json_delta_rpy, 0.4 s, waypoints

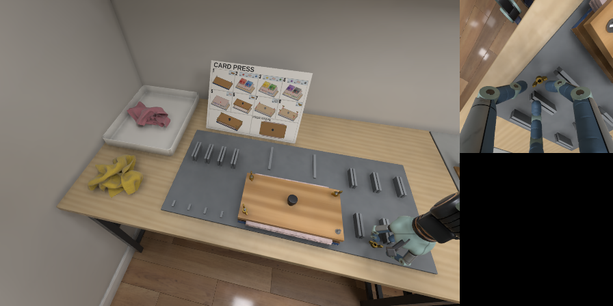R 324 -185 73, 5 2 -100, 98 21 5, 35, tips 0 -26 146, 22 13 146, -22 13 146. Base. Camera 44 227 738, 60 14 -79, 23 -97 0

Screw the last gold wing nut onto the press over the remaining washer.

{"arm": {"position": {"x": 9.9, "y": 4.4, "z": 1.4}, "rotation": {"roll": -0.6, "pitch": 3.0, "yaw": 35.4}, "thumb": {"thumb_x": 0.0, "thumb_y": 0.5, "thumb_z": -0.5}, "index": {"index_x": -0.5, "index_y": -0.4, "index_z": -0.4}, "middle": {"middle_x": 0.1, "middle_y": -0.1, "middle_z": -0.4}}, "base": {"forward": 0.0, "left": 0.3, "turn_left": 0.0}}
